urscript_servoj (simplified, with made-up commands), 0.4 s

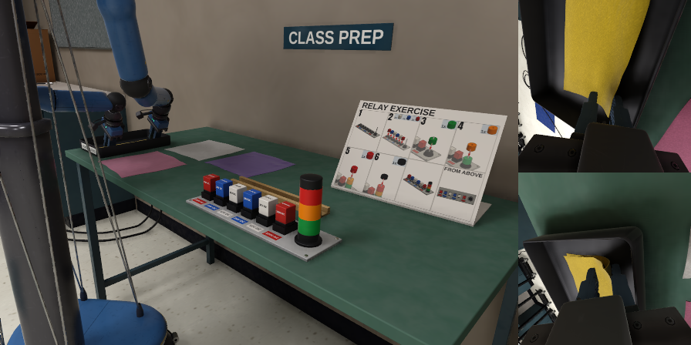R joints -3 15 67 24 -62 36, 589 -105 35, 33 38 -87, -56 -66 -50, 22. L joints -44 6 78 -30 -87 6, 431 29 34, 32 38 -87, -57 -66 -50, 22. Torso joints 830. Base. Camera -1052 -744 436, 94 9 -31, 10 -99 1
right: servoj([-0.0580, 0.2573, 1.1633, 0.4222, -1.0774, 0.6246])
right: rq_move(194)
left: servoj([-0.7729, 0.1121, 1.3540, -0.5218, -1.5127, 0.1047])
left: rq_move(194)
set_torso([0.830])
set_base([0.000, 0.000, 0.0000])

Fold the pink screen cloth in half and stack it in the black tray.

right: servoj([-0.0281, 0.1985, 1.3487, 0.4078, -1.2057, 0.6513])
right: rq_move(161)
left: servoj([-0.8170, 0.0997, 1.4749, -0.5183, -1.6279, 0.0893])
left: rq_move(162)
